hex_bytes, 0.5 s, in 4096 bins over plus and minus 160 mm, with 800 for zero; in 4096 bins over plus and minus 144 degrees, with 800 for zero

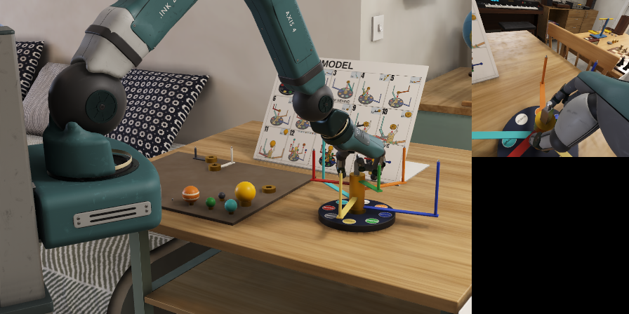R 241 453 1377, -4 87 50, 100 7 -4, 32, tips 15 14 125, 15 79 125, 6 43 71. Base. Camera 1372, -1 29 96, 100 3 0

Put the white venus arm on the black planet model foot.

8537F5772800800800ADC8008008008008008007FE7F9813800800800
